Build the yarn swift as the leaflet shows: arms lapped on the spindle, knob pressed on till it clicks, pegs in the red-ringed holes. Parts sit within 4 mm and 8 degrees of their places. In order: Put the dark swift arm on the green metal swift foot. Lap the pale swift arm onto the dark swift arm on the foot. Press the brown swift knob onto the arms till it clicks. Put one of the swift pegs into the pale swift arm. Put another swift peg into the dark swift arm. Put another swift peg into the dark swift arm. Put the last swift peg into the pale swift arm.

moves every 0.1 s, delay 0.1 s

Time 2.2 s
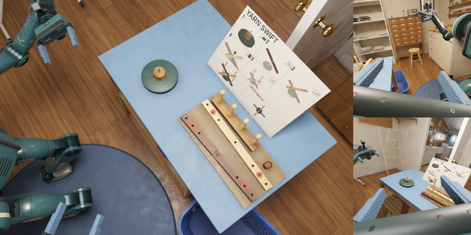C570 R444676254529511595590463477110e390728171 L405702378540508409413534465110e332751409

hold
R500497500 L500497500
R500490500e500490500 L500490500e500491500
R500482500e500482500 L500482500e500482500
R500476500e500477500 L500476500e500477501
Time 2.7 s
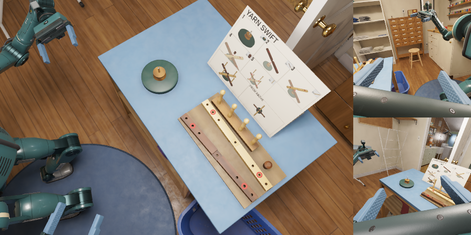C570 R444671254529511595590463477110e390723171 L405698378540508409413534465110e333747409

R500475500e501475499 L500475500e501477502
R500478500e500478499 L500478500e501478501
R500482500e499482501 L500482500e499481499
R500488500e498488502 L500489500e498485497
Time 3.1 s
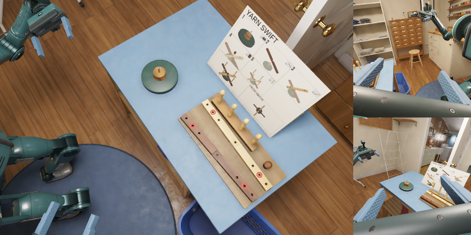C570 R444662254529511595590463477110e390714171 L405688378540508409413534465110e333737409

R500496500
hold
hold
hold
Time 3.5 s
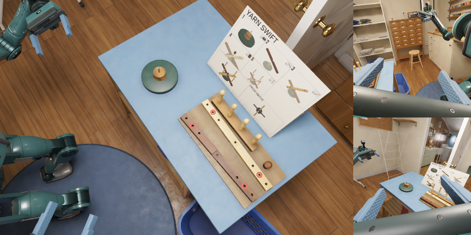C570 R444661254529511595590463477110e390713171 L405687378540508409413534465110e332736408

L500499500
B501499500
B504496502
B509491504
B514485507
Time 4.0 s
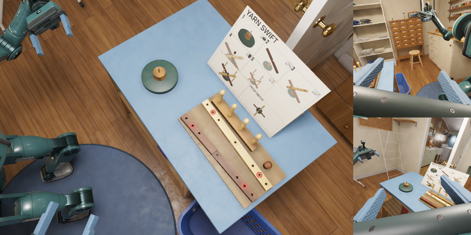C570 R446661253529511595590463477110e392713171 L406687377540508409413534464110e334736407

B518481509
B522477511
B527473513
B530469514
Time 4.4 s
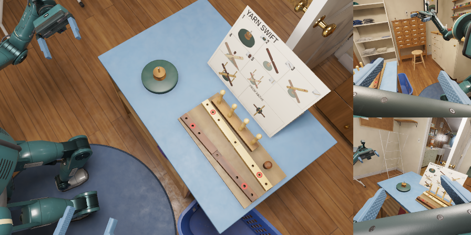C570 R459661251526511596591463480110e408713167 L415687373543508410414534462110e342736401

B532466515
B534465516
B536464517
B536463518
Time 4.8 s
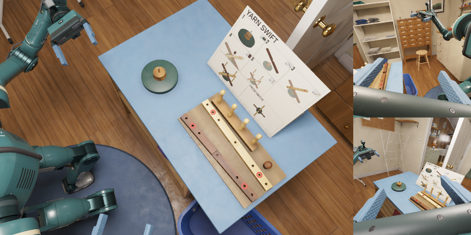C570 R479661248521511597592463484110e432713161 L430687368547508412416534458110e355736392

B536463518
B535464517
B533466516
B531469515
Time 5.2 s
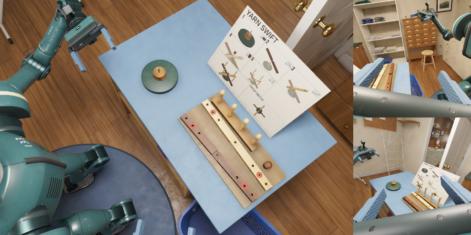C570 R501661245516511598592463489110e458713157 L445687363552508415418534453110e369736384

B528471513
B525474512
B520479510
B516484508
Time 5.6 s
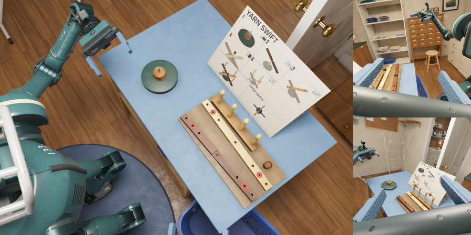C570 R516661244512511599593463492110e476713154 L456687360555508417420534450110e379736378

B511488505
B507493503
hold
hold
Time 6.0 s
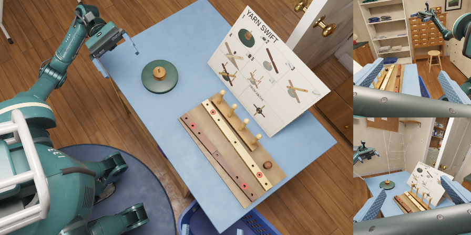C570 R521661244511511599593463493110e482713154 L460687359556508417421534450110e383736376

hold
hold
hold
hold
L505501497500500501460
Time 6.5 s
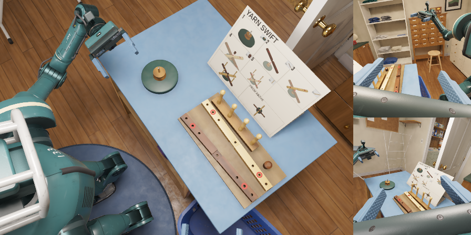C570 R521661245511511599593463493110e482713154 L459687359556508417421534450110e383736376

L511503492501499502460
L521506486502498504460
L530510481503498506460
L537515476504498508460
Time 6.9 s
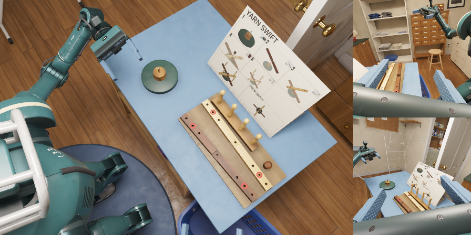C570 R521661245511511599593463493110e482713154 L468690354557513419420531449082e386735377

L541520473504497509466
L542524472504496510500
L541528473505496510500
L540529474505496510500
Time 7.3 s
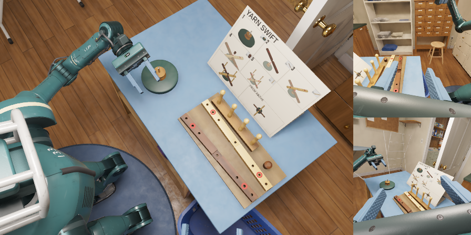C570 R521661245511511599593463493110e482713154 L485700342557526423418523447048e396733378

L540530474504497509500e530503491
L540531474504497509500e532503489
L540532474504496510500e531502488
L540532474505496510500
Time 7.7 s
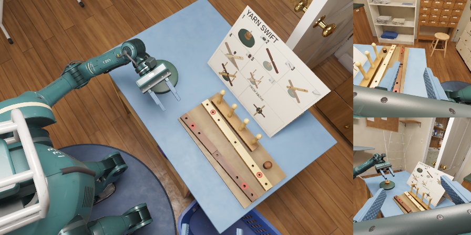C570 R521661245511511599593463493110e482713154 L505715330556541428418513444048e409734374

L540531474505496510500
L540529474505496510500
L541527473504496509500
L541524473504496509500
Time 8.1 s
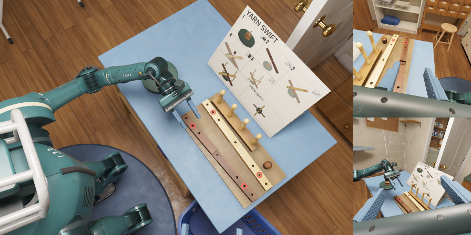C570 R521661245511511599593463493110e482713154 L522727319553553433419506441048e424732368

L540520473504497509500
L535514477504497508500
L528510481503497506500
L519506488502498504500
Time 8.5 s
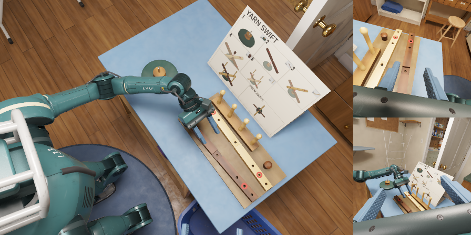C570 R521661245511511599593463493110e482713154 L535732311549561438421501438048e439726359

L511503493
L504500497501499501500
L501500499
L500500500500500500500
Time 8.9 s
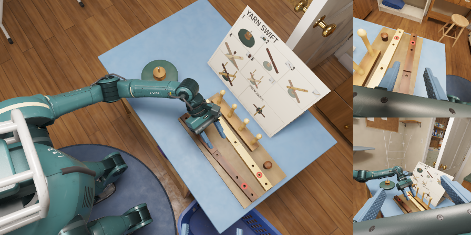C570 R521661244511511599593463493110e482713154 L537732309549563439422500438048e441725357

hold
hold
L500505500
L500511500
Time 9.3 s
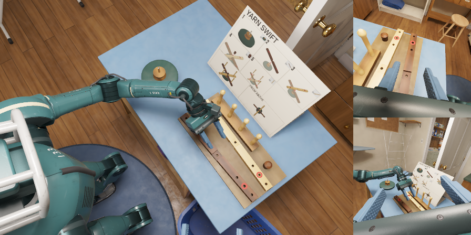C570 R521661244511511599593463493110e482713154 L537733309549562439422500438048e441725357

L500521501e496511495
L500529501501500500500
L500537500
L500541500
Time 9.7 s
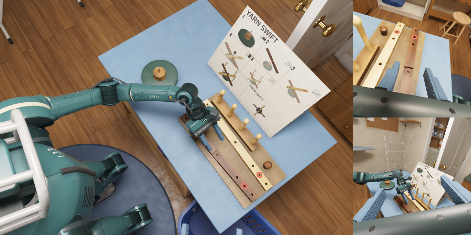C570 R521661244511511599593463493110e482713154 L537747310548563439422500438048e439730355

L499541500
L499536499
L500529500
L500522500
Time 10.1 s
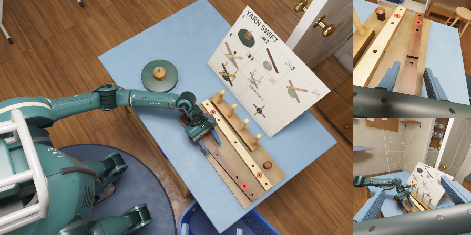C570 R521661244511511599593463493110e482713154 L537760310548563439422500438048e436735352

L500513500
L500507500
hold
hold
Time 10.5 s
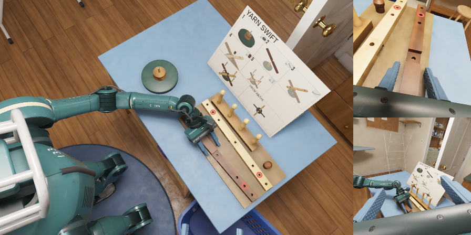C570 R521661245511511599593463493110e482713154 L537764310548563439422500438048e436736352

L500499500500500501460
L500500500500500501460
L500500500500500500460
L500500500500500500463
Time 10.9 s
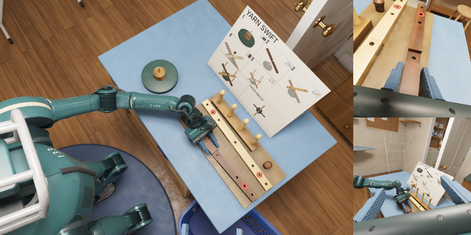C570 R521661245511511599593463493110e482713154 L537764309548563439422500438030e436736352

hold
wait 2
L500498500
L500495500
L500490500
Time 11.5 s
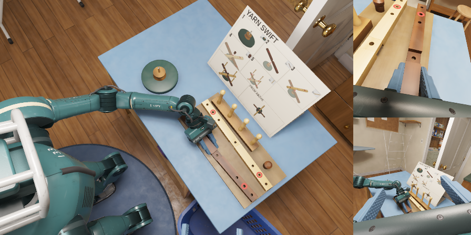C570 R521661245511511599593463493110e482713154 L537763309548563439422500438030e436736352

L500485500500500499500
L500479500
L500474500
L500473500e505493503
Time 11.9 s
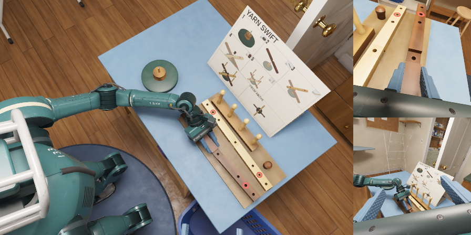C570 R521661245511511599593463493110e482713154 L537754310548563439422500438030e437733354

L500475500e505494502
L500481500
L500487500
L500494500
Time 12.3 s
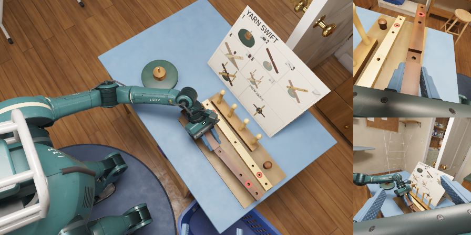C570 R521661245511511599593463493110e482713154 L537747310548563439422500438030e438731355

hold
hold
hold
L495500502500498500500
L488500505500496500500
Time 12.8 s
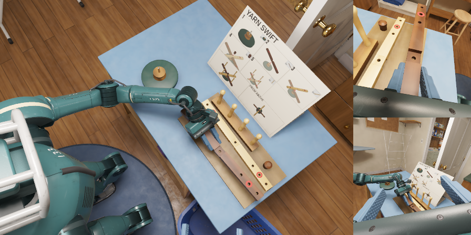C570 R521661245511511599593463493110e482713154 L537746310548563439422500438030e438731355

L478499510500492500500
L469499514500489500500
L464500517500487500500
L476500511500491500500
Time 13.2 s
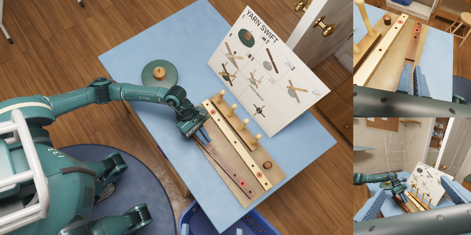C570 R521661245511511599593463493110e482713154 L526746314556563447431501428000e424737363

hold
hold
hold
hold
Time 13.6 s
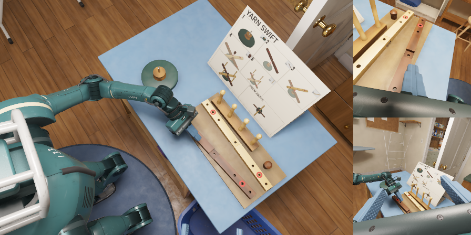C570 R521661244511511599593463493110e482713154 L522746316559563450435501424000e422738364

L502501499500501500540
L504503498500501500540
L507506496500503500540
L510508495500504500537
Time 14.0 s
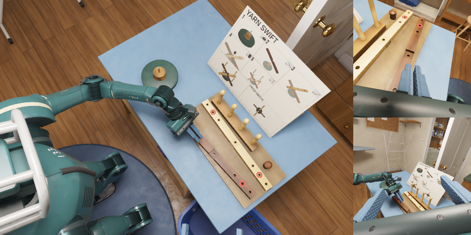C570 R521661245511511599593463493110e482713154 L523747315559563449434501425016e424737363

L514510494500505500500
L515512492500506500500
L515513493500506500500
L514514494500505500500
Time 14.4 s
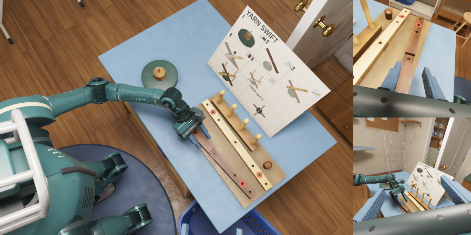C570 R521661245511511599593463493110e482713154 L529752312554563444428501431048e430736359

L511518494500504501500
L508521495501503501500
L505520498501502500500
L502518500
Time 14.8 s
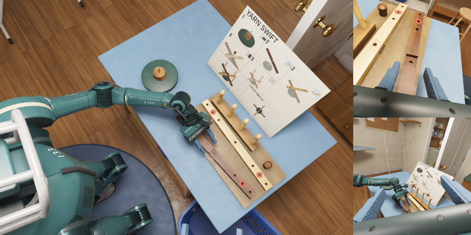C570 R521661244511511599593463493110e482713154 L534760310550564442424500435048e433736355

L500513500
L500507500
hold
hold
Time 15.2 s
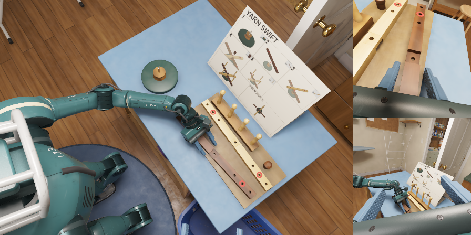C570 R521661244511511599593463493110e482713154 L534764310550564442424501435048e433738354

L500500500500500500460
L500500500500500500460
L500500500500500500460
L500500500500500500463
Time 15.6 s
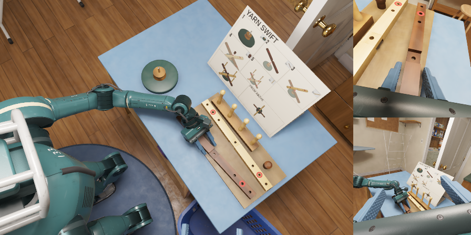C570 R521661245511511599593463493110e482713154 L534764310550564442424501435033e433738354

hold
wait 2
L500498500
L500495500
L500490500
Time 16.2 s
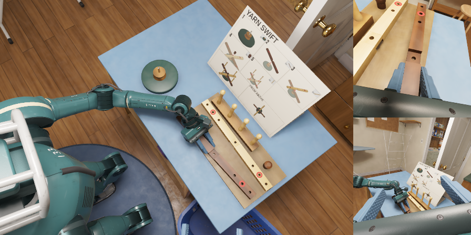C570 R521661245511511599593463493110e482713154 L534764310550564442424500435030e433737354

L500485500
L500479500
L500474500
L500472500
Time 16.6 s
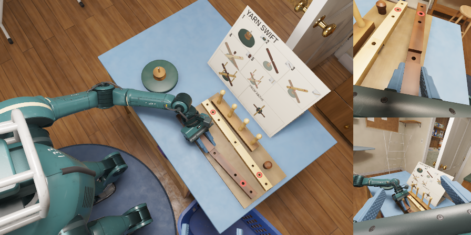C570 R521661245511511599593463493110e482713154 L534755310550564442424501435030e434735356

L500474500499500500500
L500480500
L500488500
L500494500
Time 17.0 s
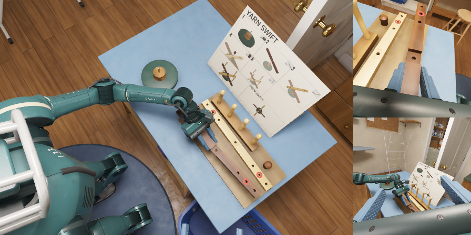C570 R521661245511511599593463493110e482713154 L534747310550564442424500435030e435731358

hold
hold
hold
L495500502500498499500
L489500504500496499500
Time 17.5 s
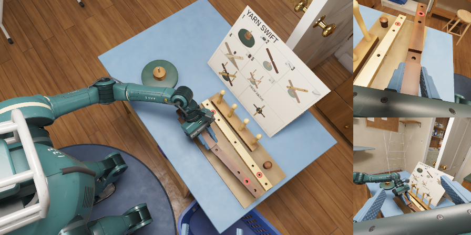C570 R521661244511511599593463493110e482713154 L533746311551564442425500434030e435732359

L479499509500493500500e477513510
L470499513499489500500
L462499518499486500500
L457499522500484500500
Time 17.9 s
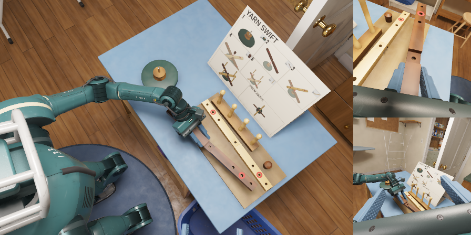C570 R521661244511511599593463493110e482713154 L523746315558563449434501425030e421738364

L456498525500484500500
L457498527500484500500
L458498529500483501500
L460497532500483501500
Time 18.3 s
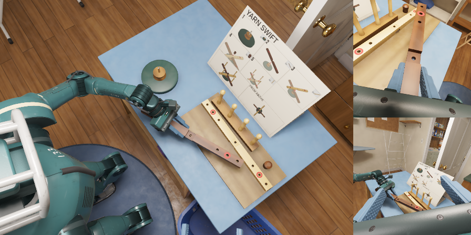C570 R521661245511511599593463493110e482713154 L505745325569563465454501411030e400740372

L462496535500484500500
L464497538500484500500
L467497541500483500500
L470496544500482500500
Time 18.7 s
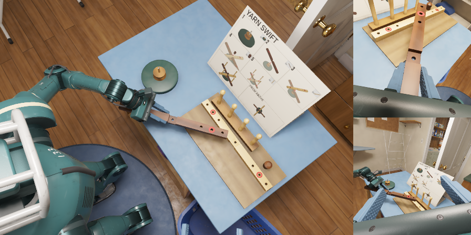C570 R521661245511511599593463493110e482713154 L488744340576563482477500403030e379735376

L475496547500483500500
L479496550500483500500
L484496553500483500500
L490496553500483500500
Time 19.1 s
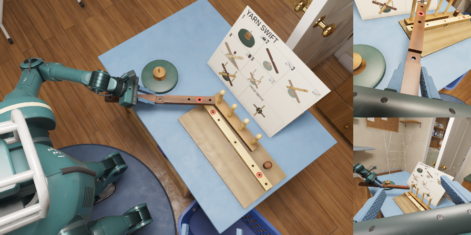C570 R521661245511511599593463493110e482713154 L477742363578563504506500400030e364726379

L496497553500483500500
L500498550501484500500
L503498543501486500500
L505498533500489500500
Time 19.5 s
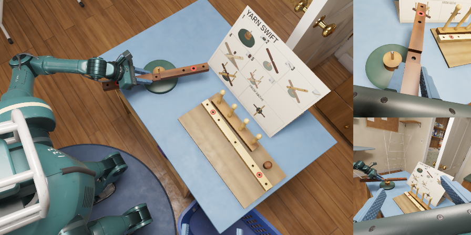C570 R521661245511511599593463493110e482713154 L476741382575563520526500403030e363724379

L504499520500493500500
L503499511
L501499505501498500500
hold
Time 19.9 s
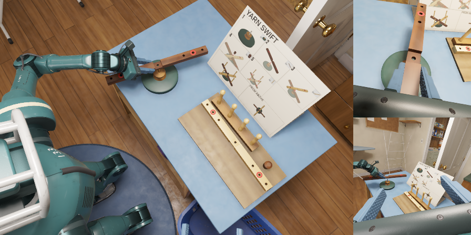C570 R521661245511511599593463493110e482713154 L477741390573563527534500406030e365726380

hold
hold
L501501499
hold
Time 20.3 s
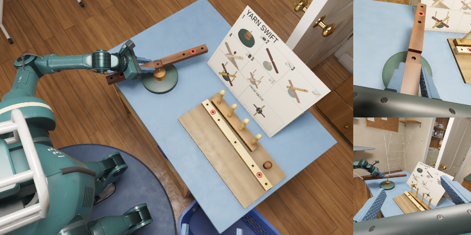C570 R521661245511511599593463493110e482713154 L477741390572563528535501406030e365726380

L500503500
L500505500
L501507499500501499500
L501508499
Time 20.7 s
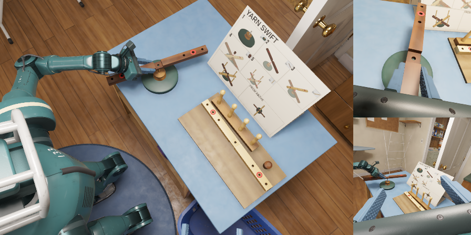C570 R521661245511511599593463493110e482713154 L478744389573563527534501406030e365727379

L500509500
L499510499
L499512499
L499512498
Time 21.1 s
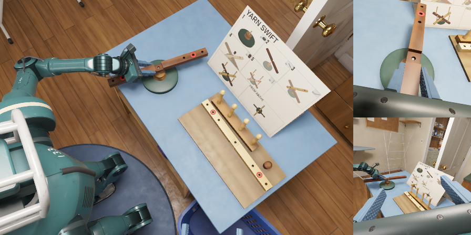C570 R521661245511511599593463493110e482713154 L478747389573563527535501406030e364729377

L500512498
L499511497
L499509497
L499508497
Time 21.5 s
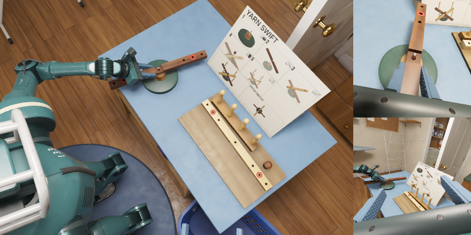C570 R521661245511511599593463493110e482713154 L478752389573562528535501406030e363731376

L499507497
L499505497
hold
hold
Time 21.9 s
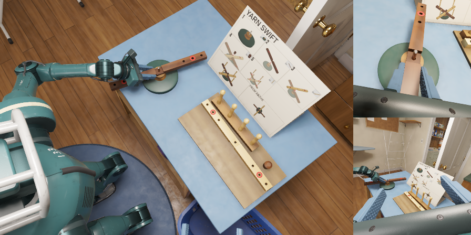C570 R521661245511511599593463493110e482713154 L478754389573562528535501406030e363731375

hold
L499502497499500501516
hold
L500501498499501501500
hold
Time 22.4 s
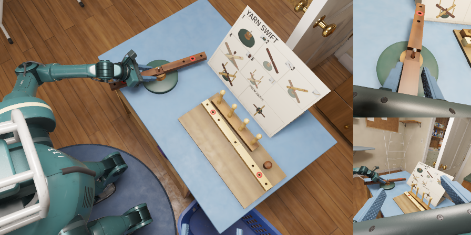C570 R521661244511511599593463493110e482713154 L478754389573563527535501406046e363732375

L500500501
hold
L500498500
L500495500
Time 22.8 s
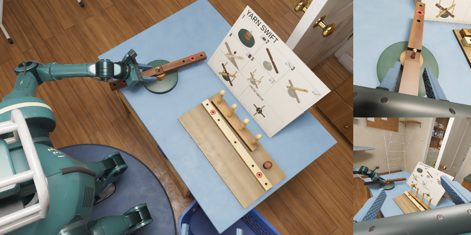C570 R521661245511511599593463493110e482713154 L477754389573563527535501406046e363731375

L500489499500501500500
L500484499500502500500
L500480497500505500500
L500478494500509501500
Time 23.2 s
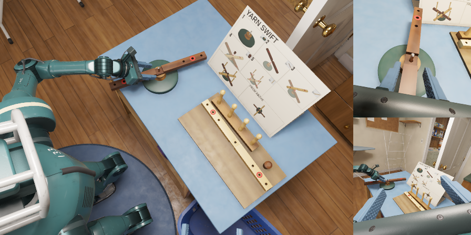C570 R521661245511511599593463493110e482713154 L477746388574563523530501404046e363728378

L501479491500513501500
L501482487500515501500
L501485484500517501500
L500487482500518501500
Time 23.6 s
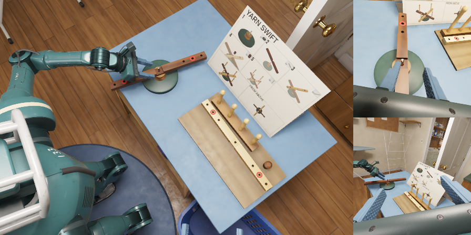C570 R521661245511511599593463493110e482713154 L478739382576564506507501400046e362719382

L500488481500518501500
L500489480500518501500
L500490479500518501500
L499491478500518501500
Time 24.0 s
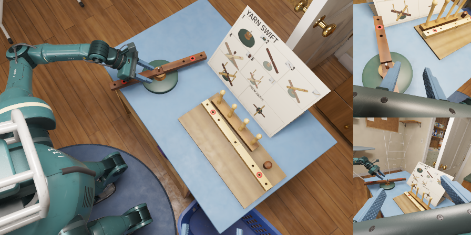C570 R521661245511511599593463493110e482713154 L478735374575566489484501401046e363715384

L499492478500517501500
L499494478500517501500
L499495479500517501500
L499496481500515501500
